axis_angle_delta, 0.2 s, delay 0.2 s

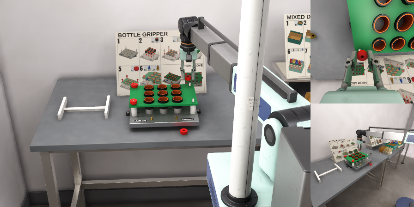R 832 203 142, 0 0 -100, 4 100 0, 28. Camera -847 385 923, 88 -2 -48, -4 -100 -3

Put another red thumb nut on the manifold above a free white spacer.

position: 0.5 -0.9 -1.1; rotation: -0.01 -0.01 1.00 3.6; gripper: 1.8
